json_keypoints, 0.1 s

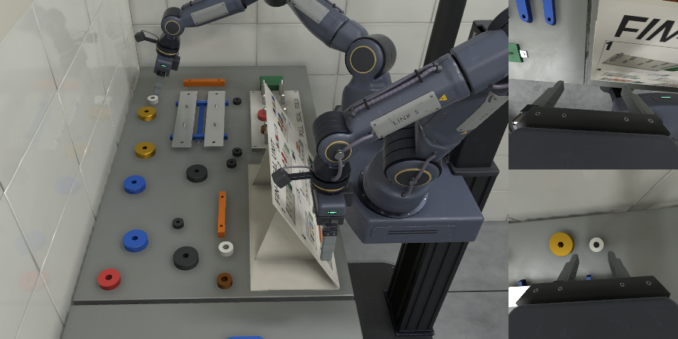R 667 -410 925, 31 0 -95, 0 -100 0, 55. L 253 328 1044, 0 0 -100, 0 -100 0, 110. Base. Camera 405 976 1759, -2 -76 -65, -100 3 0
{"right": {"points": [629.7, -410.5, 1039.4, 667.5, -372.8, 925.5, 667.2, -448.0, 925.3]}, "left": {"points": [252.8, 327.4, 1164.2, 252.7, 262.6, 1044.1, 252.7, 392.6, 1044.2]}, "base": [0.0, 0.0, 0.000]}

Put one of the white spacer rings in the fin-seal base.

{"right": {"points": [647.6, -417.9, 1034.5, 688.6, -380.0, 921.9, 688.3, -455.2, 921.6]}, "left": {"points": [252.8, 327.8, 1164.1, 252.6, 262.7, 1044.1, 252.6, 392.7, 1044.0]}, "base": [-0.1, -0.1, 0.000]}
